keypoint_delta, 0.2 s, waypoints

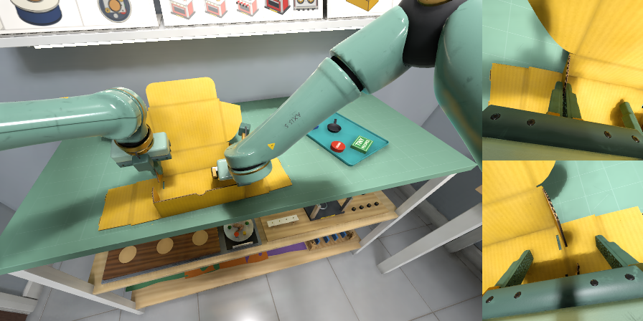R -13 419 365, -13 81 57, 98 0 22, 110. L -224 379 336, -6 97 23, 97 0 25, 3. Base. Head -11 46. Camera 437, 0 72 70, 100 0 0

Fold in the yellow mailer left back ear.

R500512500501498506502498502 L505527486498500502506500506 B500500500
